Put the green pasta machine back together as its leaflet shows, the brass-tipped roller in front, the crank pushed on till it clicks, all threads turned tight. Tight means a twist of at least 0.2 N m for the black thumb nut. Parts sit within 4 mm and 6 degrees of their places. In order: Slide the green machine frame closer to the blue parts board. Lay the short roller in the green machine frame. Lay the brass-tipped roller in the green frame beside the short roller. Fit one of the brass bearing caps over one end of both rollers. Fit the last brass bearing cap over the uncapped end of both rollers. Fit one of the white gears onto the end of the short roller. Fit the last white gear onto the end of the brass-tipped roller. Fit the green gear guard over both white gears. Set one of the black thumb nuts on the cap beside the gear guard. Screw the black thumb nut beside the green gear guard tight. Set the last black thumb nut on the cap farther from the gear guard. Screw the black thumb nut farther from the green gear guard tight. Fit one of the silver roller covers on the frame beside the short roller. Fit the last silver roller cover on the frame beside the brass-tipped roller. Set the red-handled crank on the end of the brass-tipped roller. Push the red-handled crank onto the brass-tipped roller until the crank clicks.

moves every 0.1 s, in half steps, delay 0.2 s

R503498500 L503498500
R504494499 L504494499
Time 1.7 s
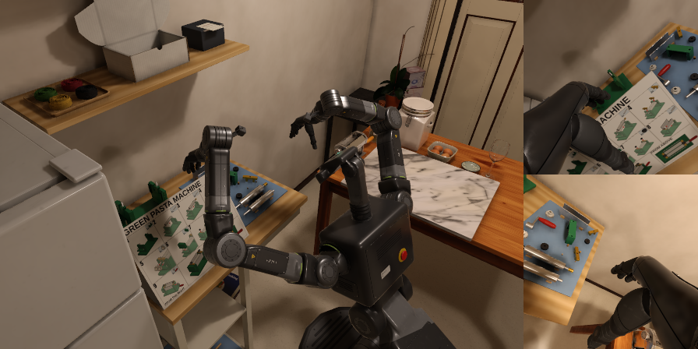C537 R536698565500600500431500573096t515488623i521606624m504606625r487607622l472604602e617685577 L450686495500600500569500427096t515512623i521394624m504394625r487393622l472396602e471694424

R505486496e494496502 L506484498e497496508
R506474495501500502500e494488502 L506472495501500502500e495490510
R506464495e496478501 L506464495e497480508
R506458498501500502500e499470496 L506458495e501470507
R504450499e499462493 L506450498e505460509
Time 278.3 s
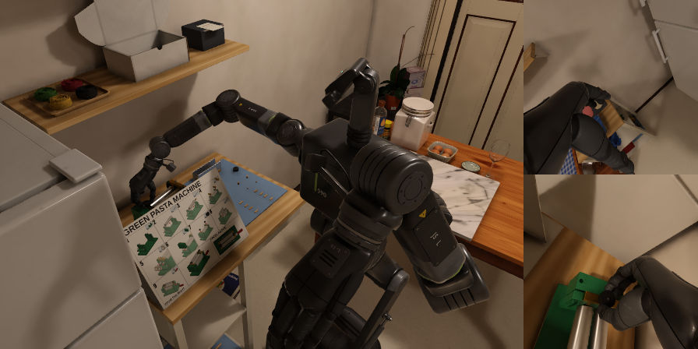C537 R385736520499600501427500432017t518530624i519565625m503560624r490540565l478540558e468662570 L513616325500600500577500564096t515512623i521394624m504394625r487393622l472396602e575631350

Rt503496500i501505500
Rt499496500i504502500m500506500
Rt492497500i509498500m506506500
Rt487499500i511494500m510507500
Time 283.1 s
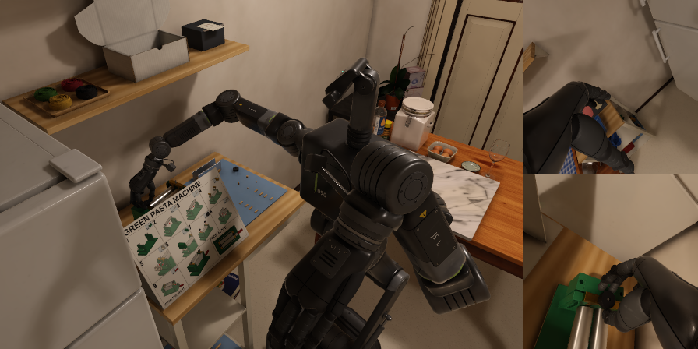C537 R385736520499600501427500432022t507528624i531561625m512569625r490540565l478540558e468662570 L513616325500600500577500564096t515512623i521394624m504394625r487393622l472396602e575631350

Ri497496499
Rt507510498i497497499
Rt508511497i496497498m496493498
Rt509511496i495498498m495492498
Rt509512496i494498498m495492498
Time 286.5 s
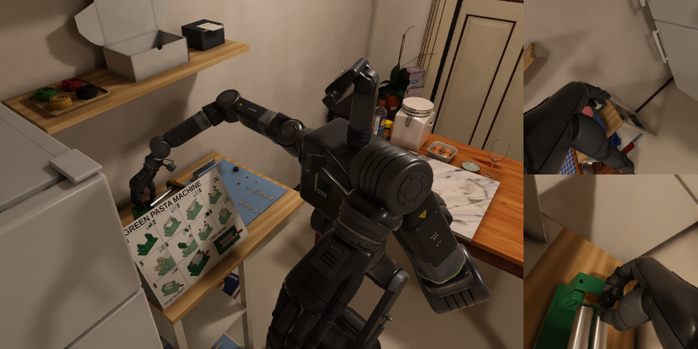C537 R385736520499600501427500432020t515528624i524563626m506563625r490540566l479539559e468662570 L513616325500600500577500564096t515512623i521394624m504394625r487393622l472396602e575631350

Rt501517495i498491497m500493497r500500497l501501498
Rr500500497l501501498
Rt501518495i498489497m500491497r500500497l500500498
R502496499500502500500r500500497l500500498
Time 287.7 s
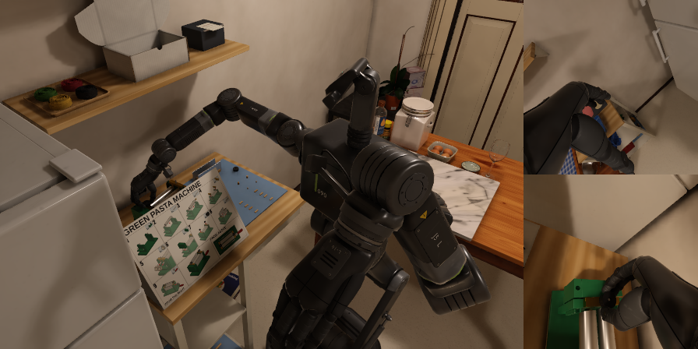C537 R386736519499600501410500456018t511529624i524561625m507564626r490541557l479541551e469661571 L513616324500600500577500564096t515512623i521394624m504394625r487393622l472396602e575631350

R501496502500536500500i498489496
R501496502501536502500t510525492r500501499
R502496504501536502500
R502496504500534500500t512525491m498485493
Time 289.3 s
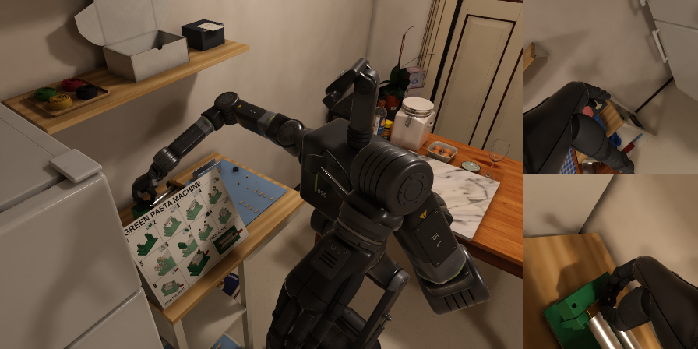C537 R386737519499600501400499509016t511530624i525560625m506562625r490543556l478542551e466664569 L513616324500600500577500564096t515512623i521394624m504394625r487393622l472396602e575631350

R501496502500510500500
R503498501500498500500
hold
hold
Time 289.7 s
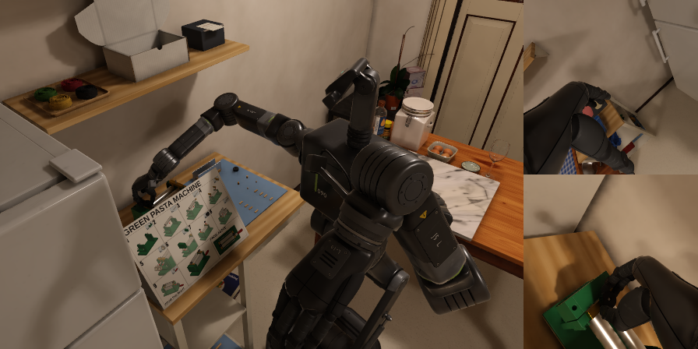C537 R386737519499600501401498514016t514530624i525560625m506562625r490543556l478542551e466665568 L513616324500600500577500564096t515512623i521394624m504394625r487393622l472396602e575631350

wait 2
Rt509517495i497491497m500491496
Rt502504499i499498499m500498499
Rt500499500i500501500m500501500
Rt500499500i500501500m500501500
Rt501498500i500502500m500501500
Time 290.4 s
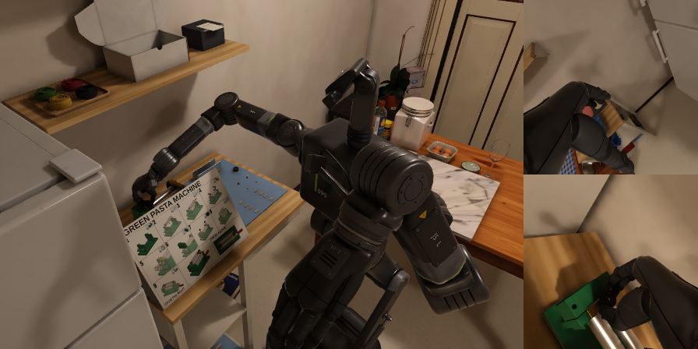C537 R386737520499600501401499511017t514530624i525561625m506563625r490543556l478542551e466664569 L513616324500600500577500564096t515512623i521394624m504394625r487393622l472396602e575631350

Rt501498500i500502500m500502500
Rt501494500i500508500m500507500r500499502l500499501
Rt501494500i500510500m500507500r500497503l501497503
Ri499508500r500498506l500498505
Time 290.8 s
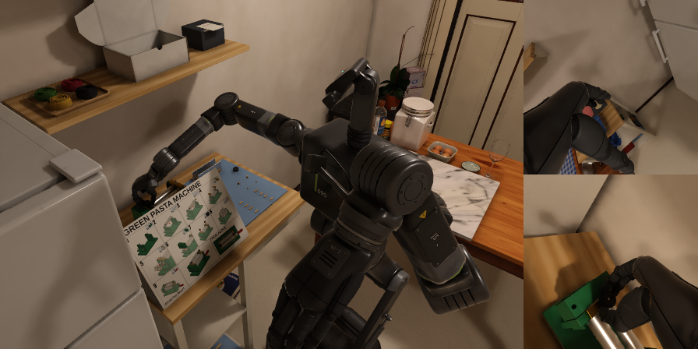C537 R386737520499600501401499511023t514527624i525564625m506565625r490543556l478542551e466664569 L513616324500600500577500564096t515512623i521394624m504394625r487393622l472396602e575631350

Ri499503500r500499504l500499503
R503490496i499499500l500500502
R501472497r500500502l501500502
R504452503497498504500
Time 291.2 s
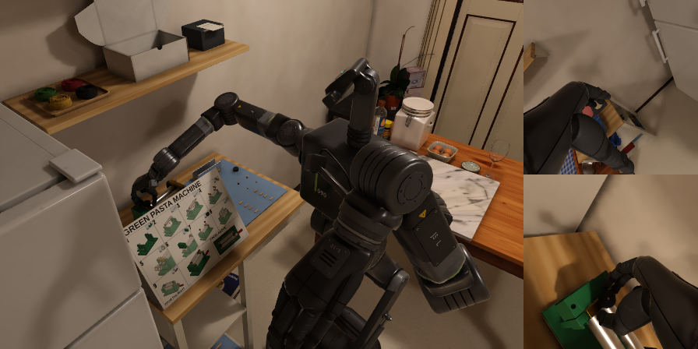C537 R386737520499600501401499512036t515521624i525573625m506572625r490540561l478539555e466664569 L513616325500600500577500564096t515512623i521394624m504394625r487393622l472396602e575631350

R514432513492492511500r500500502l500500502
R529424527487492518500r500500502l500500502
R547428552483504523500r500500502
R562448571481518520500r500500502l500500502
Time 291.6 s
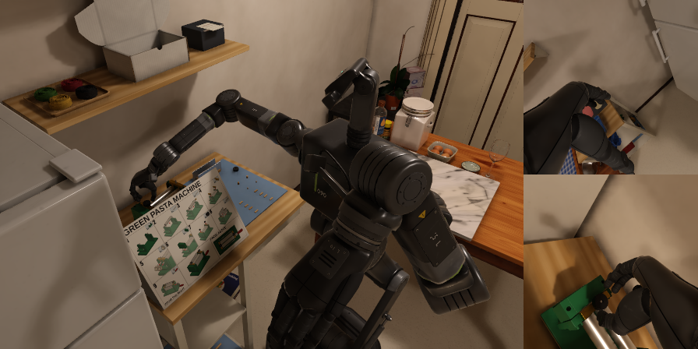C537 R386729520496600499401496510036t515521624i524572625m506572625r490540563l479539557e469661571 L512616324501600500577500564096t515512623i521394624m504394625r487393622l472396602e575631350

R569468583480530513500
R568484586482534508500e588450536
R568498586484536504500
R569508588484536500500
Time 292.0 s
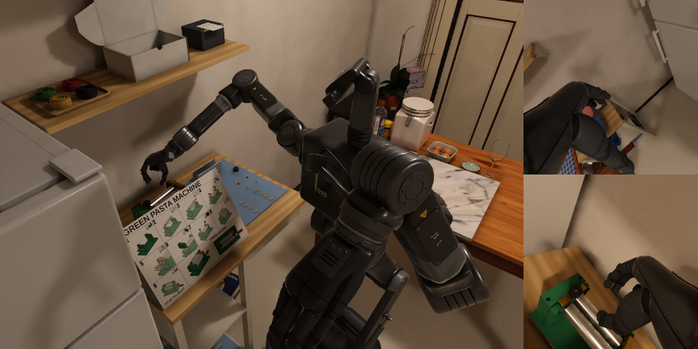C537 R396718533482598488403484520036t515521624i524572625m506572625r490540566l478539560e485646581 L513616325500600500577500564096t515512623i521394624m504394625r487393622l472396602e575631350

R569514588486536496500
R568516586488538495500
R567520584490538494500
R569524583492538493500
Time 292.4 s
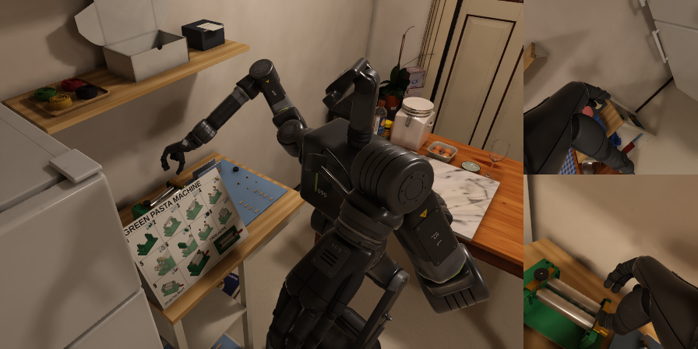C537 R409719550477596483412487545036t515521624i524572625m506572625r490540566l478539560e501639586 L513616325500600500577500564096t515512623i521394624m504394625r487393622l472396602e575631350

R566528582492536490500
R567532580494536489500
R566534578496536489500
R566536578498536488500
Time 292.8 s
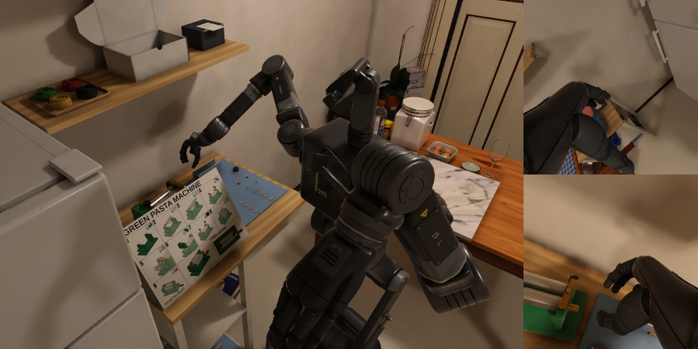C537 R423724568477596482426494567036t515521624i524572625m506572625r490540566l478539560e512637587 L513616325500600500577500564096t515512623i521394624m504394625r487393622l472396602e575631350

R565538576498536488500
R566542573499536487500
R566546573501536486500
R564548570503534485500
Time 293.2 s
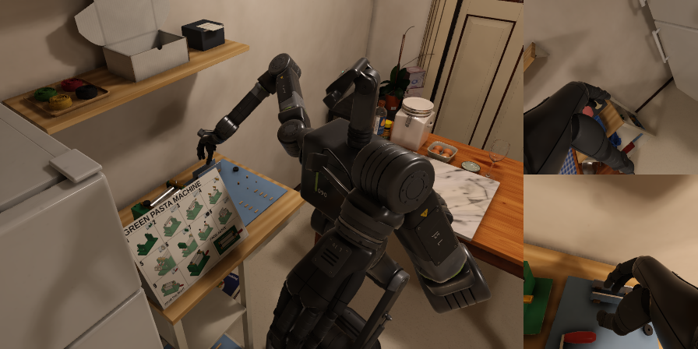C537 R436732584480597485444501583036t515521624i524572625m506572625r490540566l478539560e518636588 L513616325500600500577500564096t515512623i521394624m504394625r487393622l472396602e575631350

R565550567505532484500
R563552561506526483500
R560552554509518484500
R553548546510512485500
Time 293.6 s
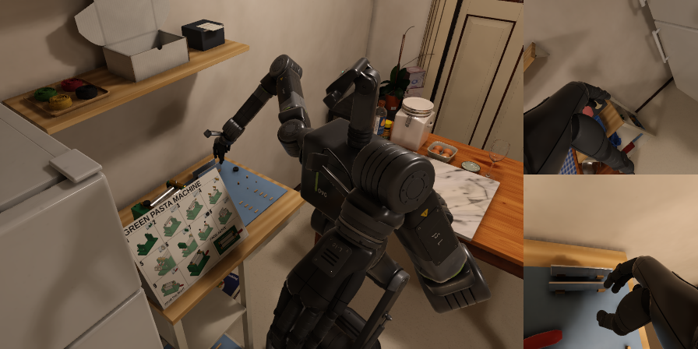C537 R449742599487599490466505594036t515521624i524572625m506572625r490540566l478539560e518637588 L513616325500600500577500564096t515512623i521394624m504394625r487393622l472396602e575631350

R545542537509508488500
R535534526508506489500
R525526516507504492500
R516516509
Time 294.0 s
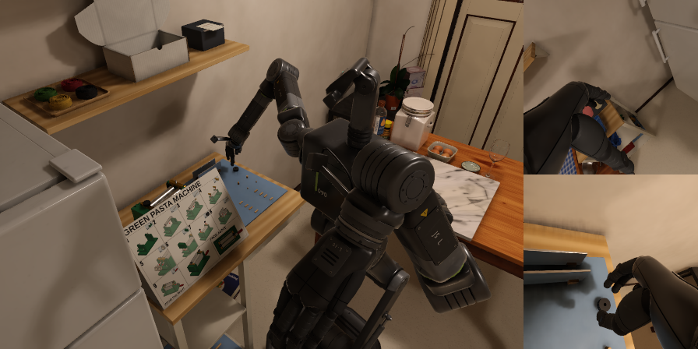C537 R460752609496600497476502597036t515521624i524572625m506572625r490540566l478539560e515641589 L513616325500600500577500564096t515512623i521394624m504394625r487393622l472396602e575631350

R510508501503502496500
hold
hold
hold
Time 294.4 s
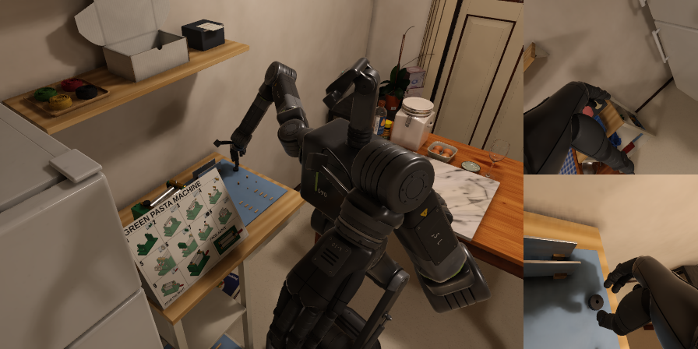C537 R464757612500600500478500598036t515521624i524572625m506572625r490540566l478539560e513643589 L513616325500600500577500564096t515512623i521394624m504394625r487393622l472396602e575631350

hold
hold
R497498495
hold
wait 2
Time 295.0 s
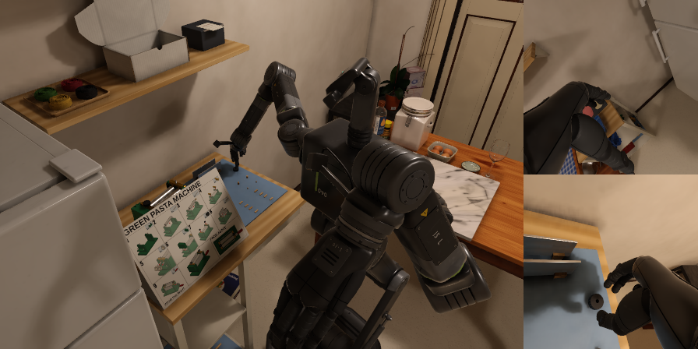C537 R464757612500600500478500598036t515521624i524572625m506572625r490540566l478539560e513643589 L513616325500600500577500564096t515512623i521394624m504394625r487393622l472396602e575631350

R497510499
R496524502500498500500
R496532500
R497530499
R499524498
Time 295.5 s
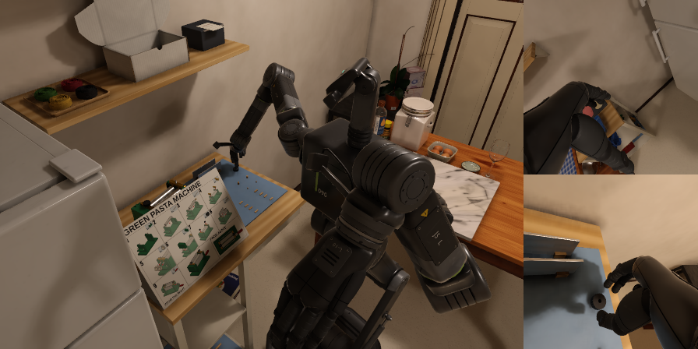C537 R464759612500600500478500598036t515521624i524572625m506572625r490540566l478539560e511645589 L513616325500600500577500564096t515512623i521394624m504394625r487393622l472396602e575631350

R501516497
hold
R501500497
hold
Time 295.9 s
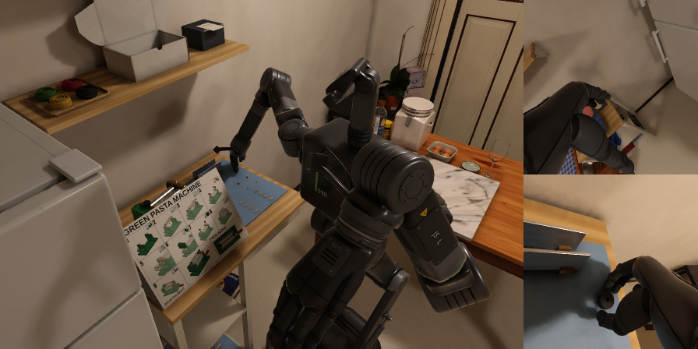C537 R463765612500600500477501597036t515521624i524572625m506572625r490540566l478539560e509649590 L513616325500600500577500564096t515512623i521394624m504394625r487393622l472396602e575631350

Rt500505500i500494500m500494500
Rt500510500i500489500m500489500
Rt500511500i500488500m500488500
Rt500510500i500494500m500495500
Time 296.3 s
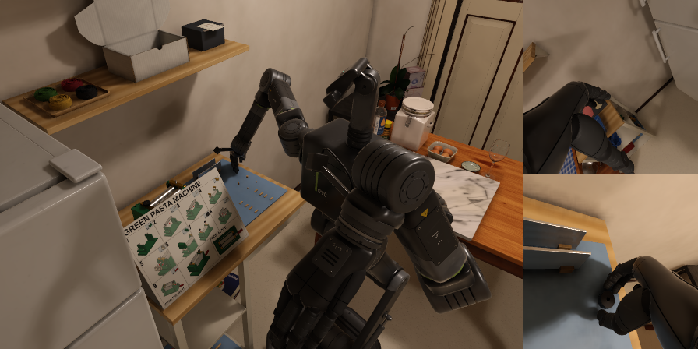C537 R463765612500600500478500597030t515524624i524569625m506569625r490540566l478539560e509649590 L513616325500600500577500564096t515512623i521394624m504394625r487393622l472396602e575631350

Rt500501499i499499499m500499499
Rt501505498i499497498m500498498r500500499l501500498
Rt501509497i499495498m500495497r500500497
Rl501500497
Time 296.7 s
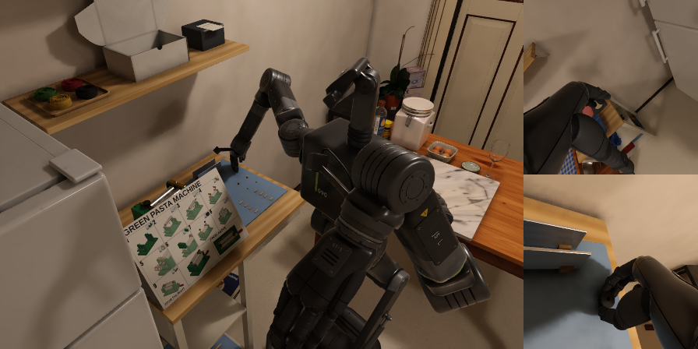C537 R463765612500600500477500597021t515527625i524563626m506564626r490540566l478539560e509649590 L513616325500600500577500564096t515512623i521394624m504394625r487393622l472396602e575631350

R499494498t501510498i499495499r500500497
R499486498r500500497l501500497
R501478497r500500497
R501470497m500495499r500500497l500500498
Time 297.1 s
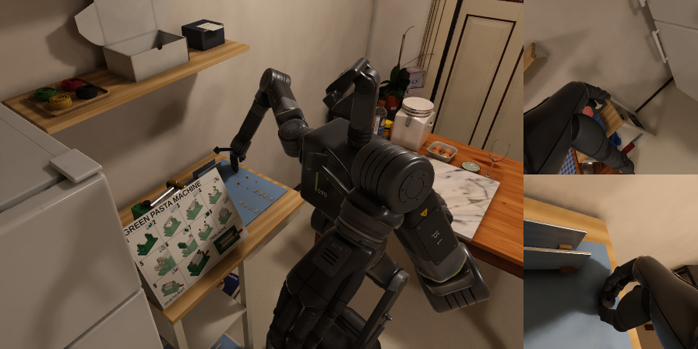C537 R463765612500600500477500597019t515528624i524562625m506563625r490540562l479539557e509649590 L513616325500600500577500564096t515512623i521394624m504394625r487393622l472396602e575631350

R501466497r500500497l500500498
R499462498
R499468498r500501498l500501498
hold
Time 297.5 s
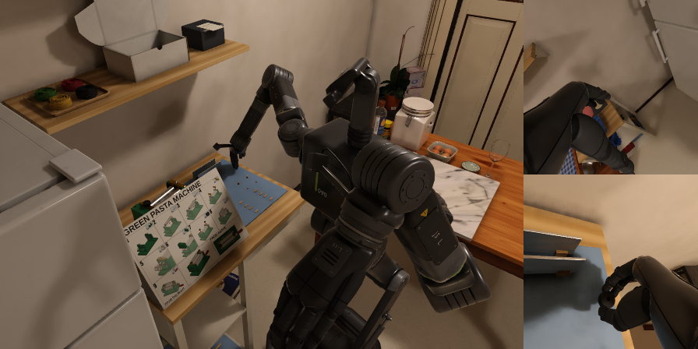C537 R463759612500600500478500597019t515528624i524562625m506563626r490540559l479539554e511646589 L513616325500600500577500564096t515512623i521394624m504394625r487393622l472396602e575631350

R500494496
Rr499501499l500501499
hold
R498496496
R488488486502496499500r500501499l500501499
R473480472504490498500
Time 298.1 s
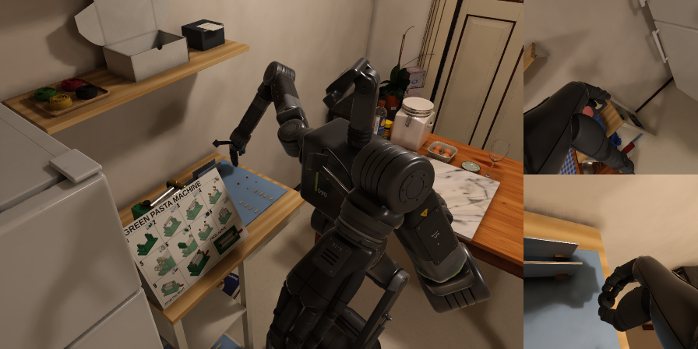C537 R463756612500600500477500597019t515528624i524562625m506563626r490541557l478541552e512643589 L513616325500600500577500564096t515512623i521394624m504394625r487393622l472396602e575631350

R456468458505482497500
R442462445505476497500e486490496
R433454437506468494500e483488494
R428452432506464494500
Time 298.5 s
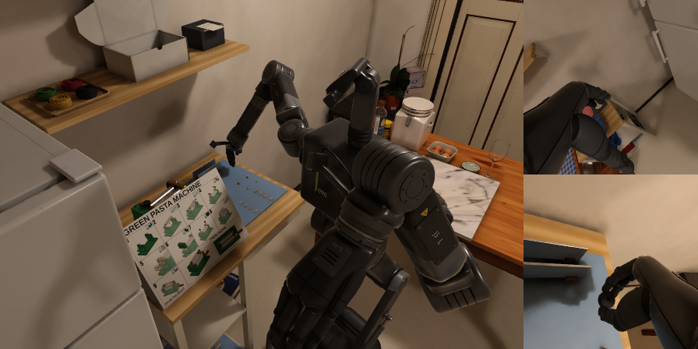C537 R459753608501600502471499596019t515528624i524562625m506563626r490542556l478542551e511641589 L513616325500600500577500564096t515512623i521394624m504394625r487393622l472396602e575631350

R425450430503462494500
R426452431502462495500
R426454431502462495500
R425454430501460497500
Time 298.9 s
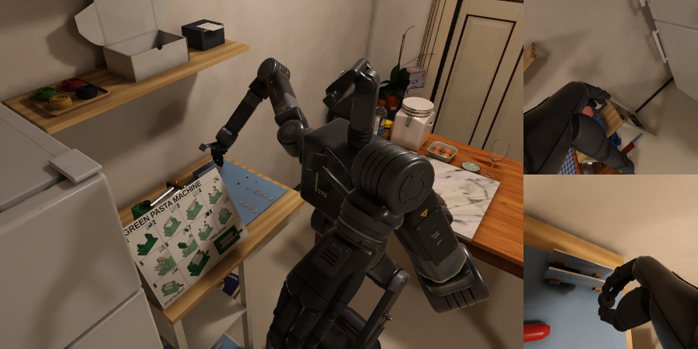C537 R445744595504600506450497586019t515528624i524562625m506563626r490542556l478542551e507639587 L513616325500600500577500564096t515512623i521394624m504394625r487393622l472396602e575631350

R425456430499460498500
R426458429498460496500
R427462426498462496500e473512497
R429464425497462499500
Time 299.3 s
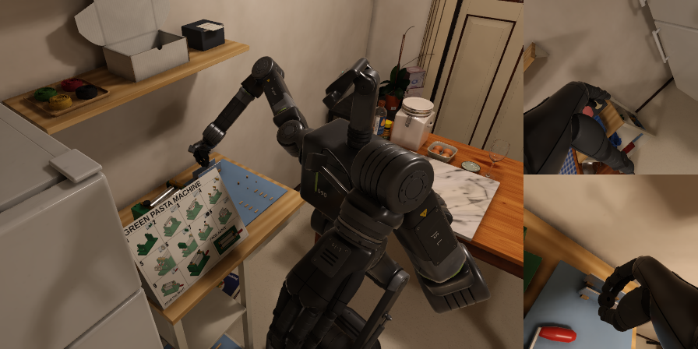C537 R430735582505600508428499570019t515528624i524562625m506563626r490542556l478542551e501637585 L513616325500600500577500564096t515512623i521394624m504394625r487393622l472396602e575631350

R432472426494462501500
R440480428492464502500
R451490436493470504500
R464500442493476504500
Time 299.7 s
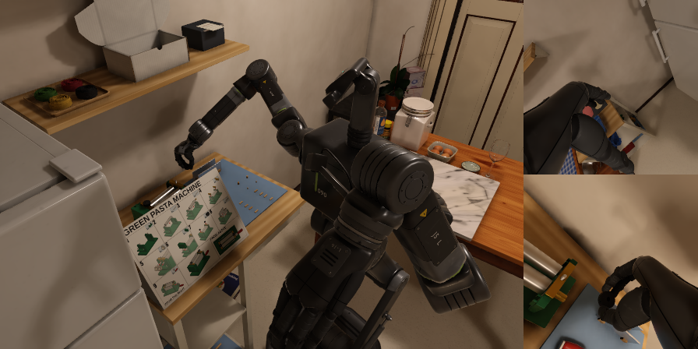C537 R416729567505600507412501548019t515528624i524562625m506563626r490542556l478542551e495640584 L513616325500600500577500564096t515512623i521394624m504394625r487393622l472396602e575631350

R479508457495484503500
R489510467495490503500
R497506481497494504500
hold
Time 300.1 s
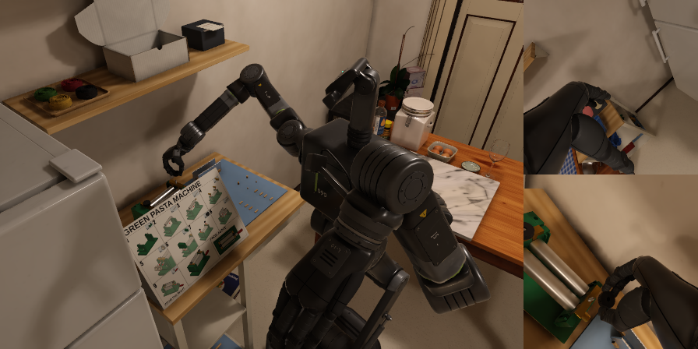C537 R407729556503600503405502532019t515528624i524562625m506563626r490542556l478542551e490644583 L513616325500600500577500564096t515512623i521394624m504394625r487393622l472396602e575631350

hold
hold
hold
hold
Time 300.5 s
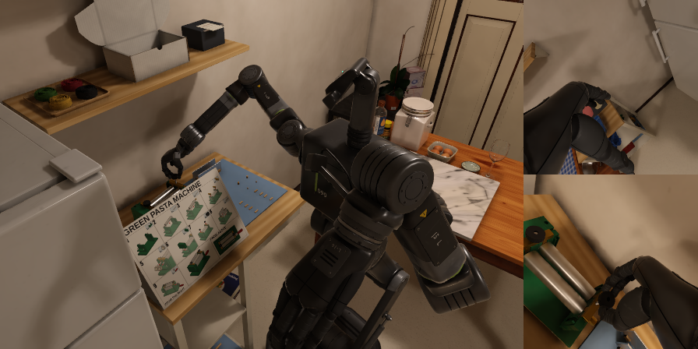C537 R407730553501600502404501530019t515528624i524562625m506563626r490542556l478542551e489644583 L513616325500600500577500564096t515512623i521394624m504394625r487393622l472396602e575631350

hold
hold
R503498501
hold
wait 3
